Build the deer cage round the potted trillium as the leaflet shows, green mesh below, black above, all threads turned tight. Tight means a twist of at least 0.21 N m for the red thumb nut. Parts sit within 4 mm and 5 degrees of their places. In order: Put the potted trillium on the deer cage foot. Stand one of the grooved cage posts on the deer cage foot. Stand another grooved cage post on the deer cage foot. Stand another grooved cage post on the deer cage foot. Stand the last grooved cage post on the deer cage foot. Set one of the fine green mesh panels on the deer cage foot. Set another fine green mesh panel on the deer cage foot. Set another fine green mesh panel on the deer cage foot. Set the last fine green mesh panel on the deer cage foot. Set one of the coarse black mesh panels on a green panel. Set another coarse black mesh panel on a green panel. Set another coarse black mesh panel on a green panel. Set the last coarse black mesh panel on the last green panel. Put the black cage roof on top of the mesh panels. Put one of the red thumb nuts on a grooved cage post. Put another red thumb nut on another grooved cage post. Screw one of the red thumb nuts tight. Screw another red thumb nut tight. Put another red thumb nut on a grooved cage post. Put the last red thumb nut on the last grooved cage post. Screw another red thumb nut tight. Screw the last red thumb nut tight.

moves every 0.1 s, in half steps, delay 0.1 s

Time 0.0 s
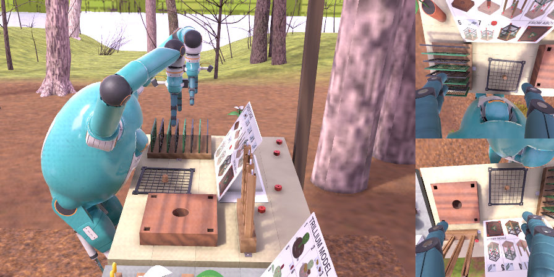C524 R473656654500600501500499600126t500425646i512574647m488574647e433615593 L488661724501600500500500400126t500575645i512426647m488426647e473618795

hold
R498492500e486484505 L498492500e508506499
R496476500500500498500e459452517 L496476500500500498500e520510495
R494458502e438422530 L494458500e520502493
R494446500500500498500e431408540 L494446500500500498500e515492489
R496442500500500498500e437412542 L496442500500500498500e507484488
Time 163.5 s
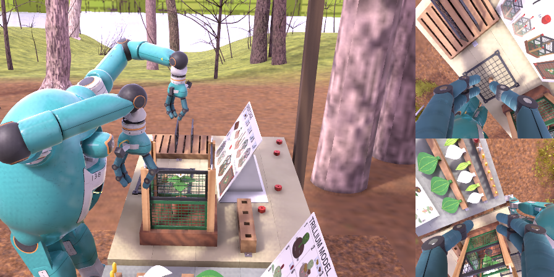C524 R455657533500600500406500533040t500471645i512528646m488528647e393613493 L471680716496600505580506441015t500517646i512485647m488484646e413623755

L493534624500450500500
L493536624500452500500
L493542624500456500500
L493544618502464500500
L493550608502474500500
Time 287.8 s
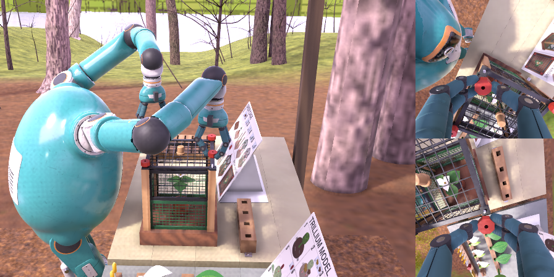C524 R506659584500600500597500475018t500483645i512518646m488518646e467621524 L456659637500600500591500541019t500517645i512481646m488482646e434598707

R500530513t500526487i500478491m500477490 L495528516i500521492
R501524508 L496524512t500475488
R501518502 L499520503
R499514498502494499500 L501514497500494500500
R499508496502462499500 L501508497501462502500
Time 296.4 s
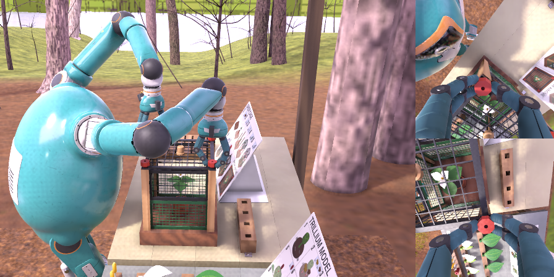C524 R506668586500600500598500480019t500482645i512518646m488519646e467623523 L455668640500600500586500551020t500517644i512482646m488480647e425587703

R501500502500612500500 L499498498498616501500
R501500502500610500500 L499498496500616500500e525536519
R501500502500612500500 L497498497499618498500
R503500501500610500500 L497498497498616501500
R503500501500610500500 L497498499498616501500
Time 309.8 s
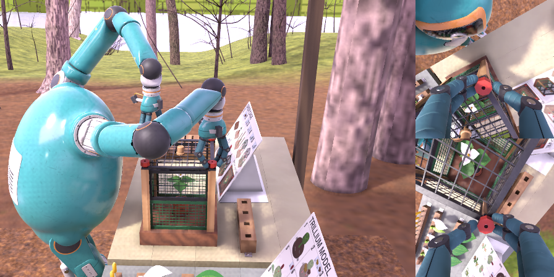C524 R506669586500600500585500553024t500479645i512521646m488520647e467624523 L455668640500600500550500586025t500522645i512480646m488479646e419581698

R501498502500552500500t500514495i500488497m500489497 L500498500500552500500
R501498502500592500500 L500498500498590501500t500488496i500511497m500511497
R499498504500608500500 L502498499498608501500i500511497m500511497
R499498504499610498500 L499498498500610500500
R501498502499610498500 L499498498499610498500t500488496m500512497
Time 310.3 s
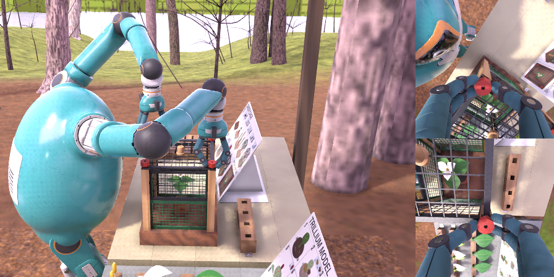C524 R506669586500600500600500498020t500481645i512519646m488518646e468624523 L455668640500600500590500544021t500518644i512481646m488480646e425588704

R501498502500610500500 L499498498497610499500
R501498504500610500500 L497500499498610501500e524534515
R501500504500610500500 L497500499500610500500
R501498502499610498500 L497500499500610500500t500486495
R503498501499610498500e498494501 L497500499498610501500
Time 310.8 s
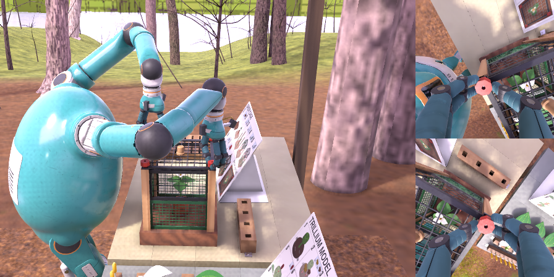C524 R506669587500600500548500412020t500481645i512519646m488518646e468624524 L455668639500600500583500444021t500519644i512482646m488481646e433598709

R503500501500612500500 L497498499497612499500
R503498501502612499500 L496498499499610498500
R502498499500612500500 L496500499500610500500
R502500499499610498500 L496500499498610501500e516532503
R502500499499610498500 L496498501498610501500e509520503
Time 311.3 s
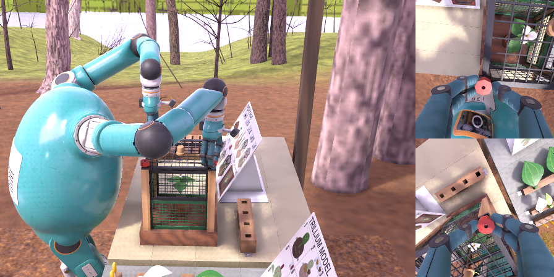C524 R507669587500600500447500415020t500481645i512519646m488518646e468624524 L455668639500600500493500400021t500519645i512482646m488481646e439609712

R502498499500610500500 L496498501499610498500e508518504
R500498500500610500500 L496500501499610498500
R500500500499610498500 L496498501498610501500
R499500498499612498500 L497498503498610501500e511530503
R499498498500610500500 L499500503500610500500
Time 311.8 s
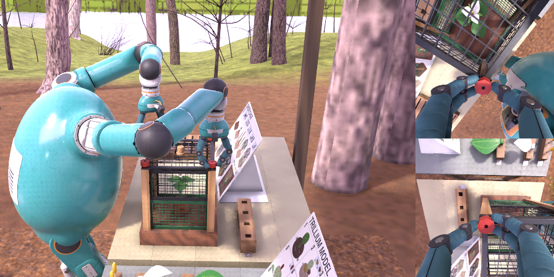C524 R507669586500600500400500503020t500481645i512519646m488518646e468624524 L454668639500600500410500457021t500519645i512482646m488481647e443617712

R499498498500612500500 L499500503499612498500
R497500499499612498500 L499498503498612501500
R497498499499610498500 L499498503498610501500
R498498501500610500500 L501498502499610498500e508522497
R498500501500610500500 L501498502499610498500
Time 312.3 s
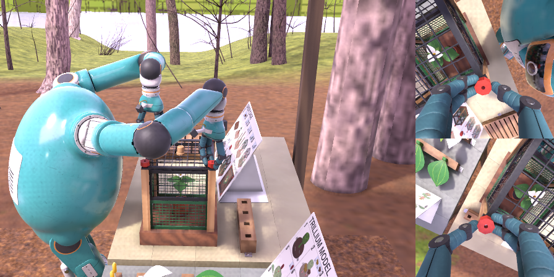C524 R507669586500600500454500589020t500481645i512519646m488518646e467623523 L454669640500600500418500557021t500519645i512482646m488481647e446626712

R498500501499602498500 L500498500500602500500
R498498501500564500500 L500498500500564500500
R500498500500524500500
L498498501500504500500
hold
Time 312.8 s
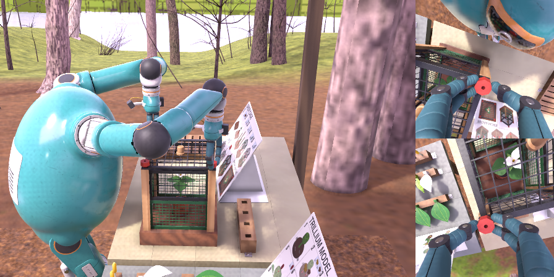C524 R506669586500600500523500597020t500481645i512519646m488518646e467623523 L455669640500600500474500597021t500519645i512482646m488481647e447630711

hold
R500500500500502500500t500510496i500491496m500492497 L498498501500502500500t500490496i500508497m500509496
Rt500503499i500497499m500497499 Lt500497499i500503499m500503499
Rt500499500i500501500m500501500 Lt500501500i500499500m500499500
R499498498500498500500t500498500i500502500m500502500 L498498501500496500500t500502500i500498500m500498500
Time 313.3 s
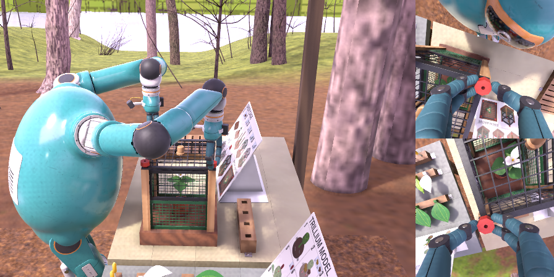C524 R506669586500600500523500597021t500481645i512519646m488518646e467623523 L455669640500600500476500597021t500519645i512481646m488480646e447630711

R499498498500492500500t500497500i500503500m500503500 L500498500500492500500t500503500i500497500m500497500
R500500500500480500500t500496500i500504500m500504500 L500500500500480500500t500504500i500496500m500496500
R500500500500444500500t500494500i500506500m500507500 L498500501501442502500t500506500i500494500m500495500
R502500499500406500500 L497500499501406502500e485456507
R503500501500392500500i500503500m500504500 L499500498502390499500t500504501e480438509
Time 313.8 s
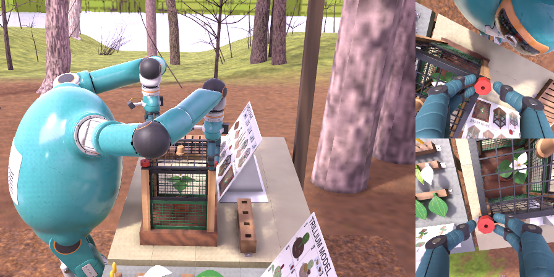C524 R506669586500600500501500600031t500476645i512524646m488523646e467623523 L454668640500600500454500589031t500524645i512476647m488475647e447629712

R503500501500388500500t500498500 L499500498502386499500
R503502501499386503500 L499502498501384502500e486464502
R503498501500388500500 L499498498500384500500
R501500504500388500500 L499500498500386500500
R499500503500386500500 L499502498501384502500
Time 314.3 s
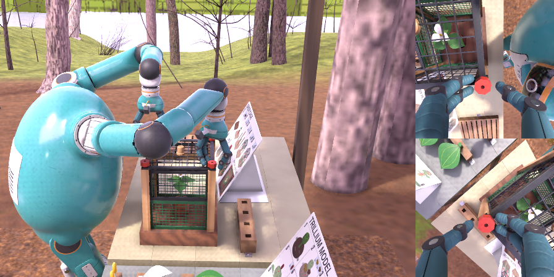C524 R507669586500600500414500551038t500472645i512527647m488527646e468624523 L454668640500600500400500502038t500528646i512473647m488473647e442615712

R499500503500390500500 L501498497501388502500
R501500502500390500500 L503498497500388500500
R499500503500390500500 L504500499502388499500
R499500503500388500500 L502500499503386501500
R499500503500386500500 L502500499500384500500
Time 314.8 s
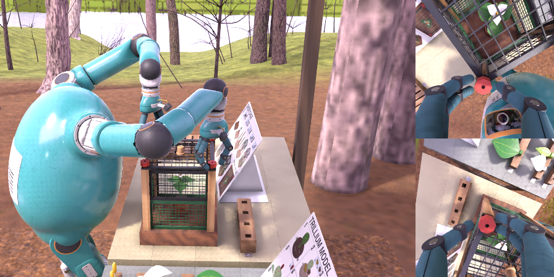C524 R507669587500600500414500449038t500472645i512527647m488527646e468624524 L454668639500600500451500413038t500528646i512473647m488473647e438607711

R498500501501386502500 L503500501500384500500
R496500501501386502500 L503500501501384502500
R496500501500388500500 L504500501503386501500e476460485
R497500499500386500500 L503500501502386499500
R497498499500388500500 L501498502502386499500
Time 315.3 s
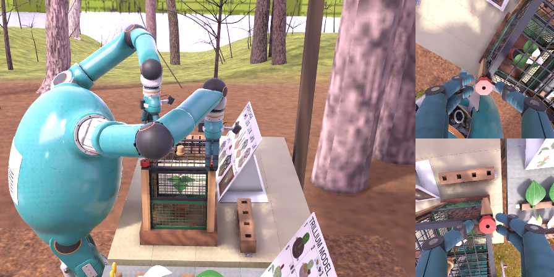C524 R506669587500600500505500400038t500472645i512527647m488527646e469624524 L455669639500600500556500417038t500528646i512473647m488473647e433598708

R497498499500388500500 L501500504500384500500e470458480
R497500499500386500500 L503500503500384500500
R499500498500386500500 L501500502500384500500
R499502498501386502500 L501502502501386502500
R501500496501386502500 L499500504503386501500e463462466
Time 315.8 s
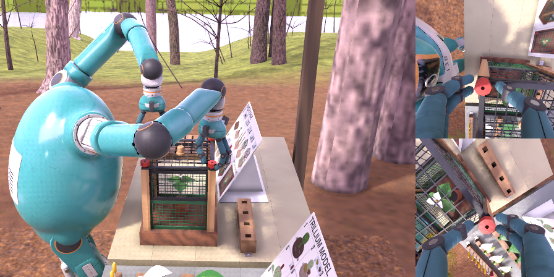C524 R506669587500600500590500457038t500472645i512527647m488527646e468624523 L455669640500600500599500512038t500528646i512473647m488473647e425587703

R501500496500388500500t500502500i500497500m500497500 L499500503502386499500t500496500i500503500m500504500
R499500498500388500500t500504500i500495500m500495500 L498498501500386500500t500494500i500505500m500505500
R499498498500392500500 L500496500500390500500i500505500m500501500
R502500499500422500500t500504500i500495500m500495500 L506498500499420498500t500494500i500505500
R506502498501460502500t500504501i500495500m500499500 L516500499499458498500t500494500i500505500e492494490
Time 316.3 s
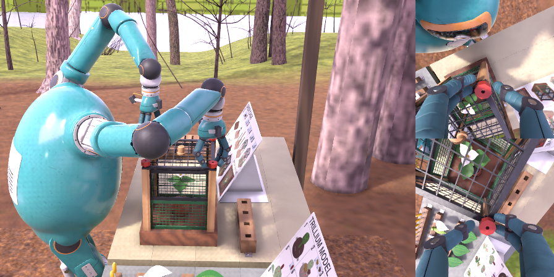C524 R505668586500600500582500558032t500475645i512523647m488524647e467624523 L453668640499600500537500593032t500523646i512477647m488470648e414577693

R504502499501488502500i500495500m500499499 L518500496499486498500t500494500i500505500e506504504
R503502501500508500500t500504500i500495500 L515498495499506496500t500494500i500505500e516512516
R501502502500550500500t500505500i500495500 L511498494497548497500t500500499i500505500e545538553
R500502500500592500500t500506500i500495500 L513498494497590499500t500501500i500505500e561556564
R503502501500612500500t500505500i500501500m500500501 L511500494497610499500i500505500m500499500
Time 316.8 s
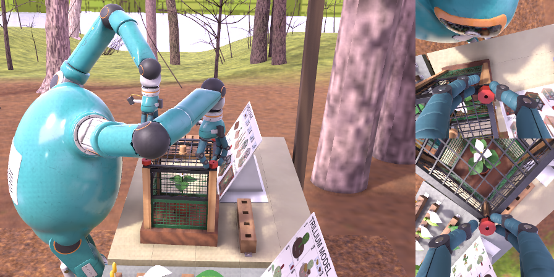C524 R505669586500600500581500559023t500480646i512517647m488525646e467624523 L454668641499600500535500594022t500518646i512484647m488475647e418580697

R501500497500616500500t500505500i500502500m500500501 L508500491497614497500i500505500
R501500496500618500500t500509496i500493497m500493498e499494503 L504500488497618499500t500497499i500505500
R501502497500616500500t500518491i500484494m500485495 L502500487497618499500i500505500
R502502499499628498500t500526485i500476490m500477491 L498500488497618499500t500495498i500505500
R501500497500622500500 L497500484496618499500i500503500m500501500
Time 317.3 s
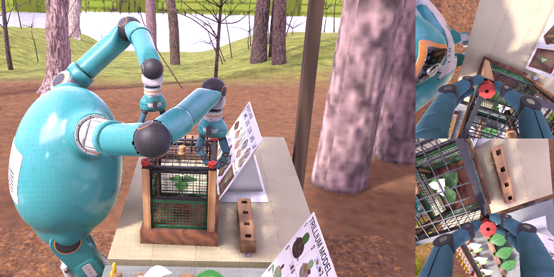C524 R506669587500600500591500458017t500486645i512515646m488524647e468623524 L456669641500600501599500517024t500523647i512491647m488474647e429592707

R499498496500616500500i500481492m500475491 L498498482497618499500t500490497i500507497m500509498
R499498498500616500500 L499496484496618499500t500482493i500514493m500518495e525538506
R499500498500618500500 L497500492498618501500t500475487i500520489m500523492e521536508
R497500499500616500500 L494500496498618501500i500515491
R497500499500616500500 L491498497497618499500t500478488i500512493m500521492
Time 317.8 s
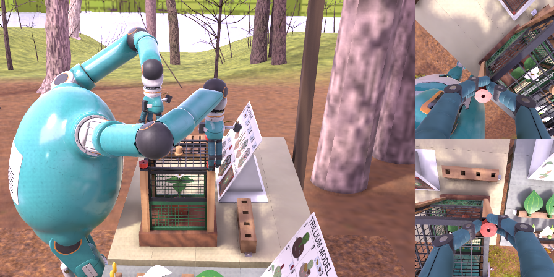C524 R507669587500600500500500400013t500488644i512511645m488524646e468624524 L456669639500600500561500421002t500510643i512503642m488480646e436603710

R496500501500616500500 L487498500497616499500
R496500499500616500500 L487498500498616501500i500511494m500515494
R497500497499618498500 L490498501500616500500t500481489i500513494m500513495e511522503
R498500494499616498500t500524487i500485493 L490498501499616498500t500482490e508516504
R499500498499610498500 L489498504500610500500e510526505
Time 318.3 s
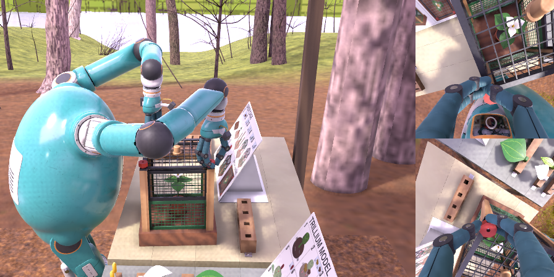C524 R507669587500600500411500455013t500487644i512510645m488524646e468624524 L455669639500600500458500409000t500503641i512503642m488495641e441612712

R500500500499572498500 L491500503500572500500m500507498e508522504
R501500502500526500500 L492504503498528501500t500486492m500508497e503510503
Lt500511506i500493503m500491505
R503500503501500497500 L492506503501502502500t500506506m500496505
hold
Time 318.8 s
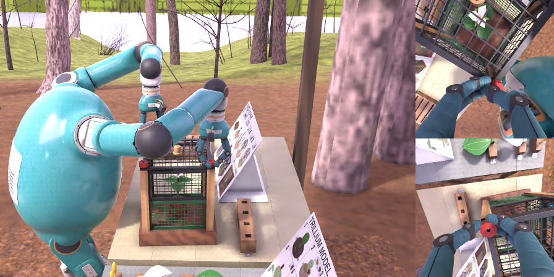C524 R507669586499600500400499508013t500487644i512510645m488524646e468624524 L455668639501600499418500443000t500499640i512502644m488493643e442616712

Li500497502m500501502
L494508500t500508504m500505500
Lm500506500
R500500500500500500500 L500500500500500500500i500498501m500507499
Lt500500499i500504498m500508496
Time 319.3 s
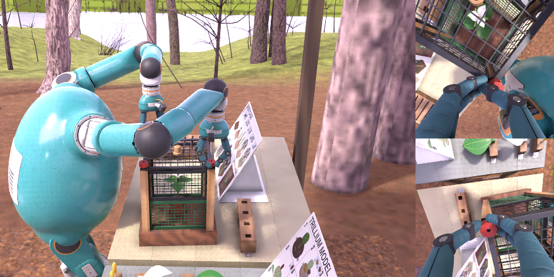C524 R507669586499600500400499507013t500487644i512510645m488524646e468624524 L455668639500600499418500443000t500498642i512497646m488491647e442616712

Lt500491494i500510495m500514493
Lt500483486i500517490m500520488
hold
Rt500522489i500487494m500478492 Lt500486489i500513492m500516491
Rt500510496i500494498m500490497 L501492502t500492494i500508496m500510495
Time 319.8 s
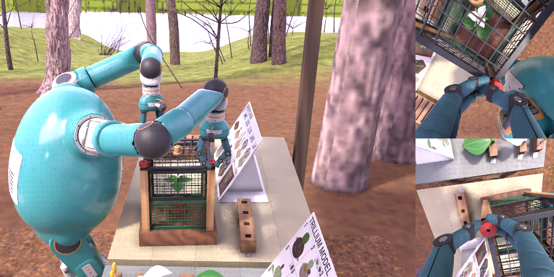C524 R507669586499600500400499508013t500487644i512510645m488524646e468624524 L455667639500600499418500443000t500497640i512501644m488497644e442616712

Rt500499500i500501500m500500501 L501480502t500498497i500503499m500505497
Rt500498500i500502500m500502500 L500474500t500503500i500497502m500501500
Rt500498500i500503500m500503500 L500476500t500507503i500493504m500496502
Rt500497500i500504500m500504500 L498484501500468500500t500510503i500490504m500493502
Rt500489500i500514501m500509500 L496492501503426501500t500520503i500480504m500485502
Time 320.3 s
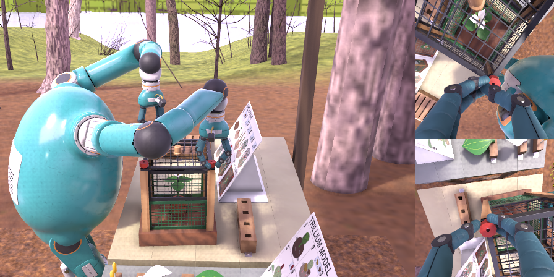C524 R507669586500600500400500507018t500484645i512512645m488526647e468623524 L455663639500600499418500443000t500501640i512500644m488496645e441613712

R499498503t500489500i500518501m500509500 L496496499503404501500t500529503i500471504m500482501
Ri500518501m500506500 L496498499500398500500t500524501i500476501m500482500e479462501
R497494505i500509500m500499500 L496500499500398500500t500513501i500486500m500488500
R497484511499500498500i500501500m500496500 L496500499501396502500i500495499
R497476511499484498500i500497500m500494500 L497500499501396502500t500500501
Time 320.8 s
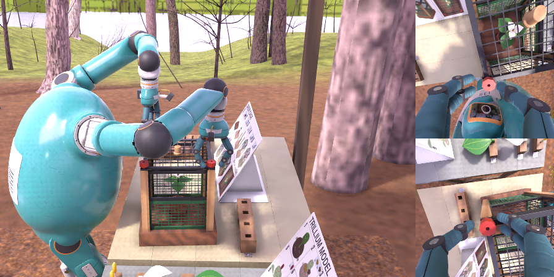C524 R507668586500600500400500507042t500473645i512530646m488534647e468624524 L453661639500600500488500401040t500530644i512472648m488475647e437604711

R500472506500460500500t500499500m500494500 L497500499503398501500t500499501i500501499e473458490
R499476503500430500500 L496500499502398499500
R498484501500404500500 L495500497500396500500t500499500
R499494503498390501500 L495500497500396500500
R499498503498386501500 L496500499501398502500t500499501i500501500
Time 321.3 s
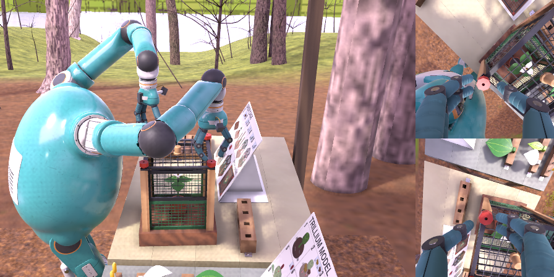C524 R506662588501600500409501458038t500472645i512527646m488527647e470624525 L452661638500600500577500436041t500530645i512472647m488473647e430594708

R498500501501384502500 L496500499501398502500t500499501
R498500501501386502500 L496500499502398499500t500498501m500501500e465460478
R498500501500386500500 L496498499502396499500i500501499
R497502499500388500500 L496500499500398500500t500499500
R498500501500420500500 L497500499500428500500
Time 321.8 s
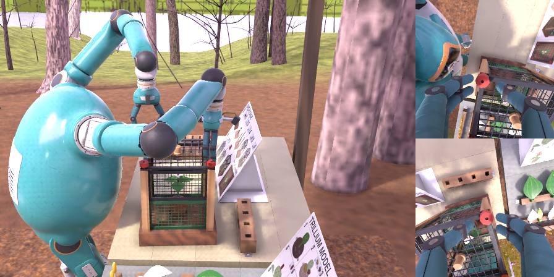C524 R506662588500600500494500400038t500472645i512527646m488527647e471625525 L451661638500600500596500528039t500528646i512473647m488473647e421584703

R498500501500466500500 L500500500500472500500
L500500500
hold
L500500500500500500500
hold
R502502499500498500500 L500502500500488500500
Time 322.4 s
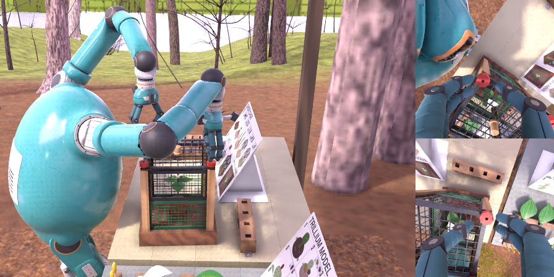C524 R505662588500600500531500405038t500472645i512527646m488527647e471625525 L450661638500600500582500557038t500528646i512473646m488473647e418581701

R502510499500488500500 L499512498500452500500e503502497
R502516499500480500500 L499520498501422502500e510508499
R500520500500480500500 L500524500501422502500e504502492
R500520500500484500500 L501522502500440500500
R500518500 L498518501500468500500
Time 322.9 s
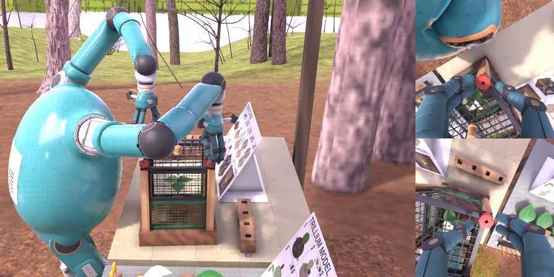C524 R506665588500600500542500409038t500472645i512527646m488527647e470625525 L451665638500600500547500588038t500528646i512473646m488473647e419581700

R500516500500498500500 L497514499
R500512500 L500512500
R500506500t500504500i500495500m500495500 Lt500494500i500504500m500505500
R500502500 L500504500
Rm500495500 Li500504500m500505500
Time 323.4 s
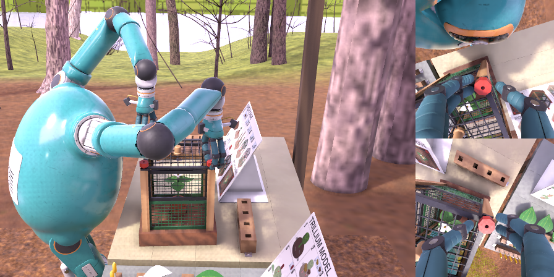C524 R506669588500600500545500411037t500473645i512527646m488526647e469625524 L450669638500600500534500594036t500527646i512474646m488474647e419581698

Rt500504500i500495500m500495500 Lt500494500i500504500m500505500
Rt500504501i500496500m500495500 Lt500494500i500504500m500505500
Ri500496500m500499500 Lt500494500i500504500m500505500
Rt500504500i500495500 Lt500500499i500504500m500505500
Rt500505500i500501500 Lt500497499i500501500m500502500
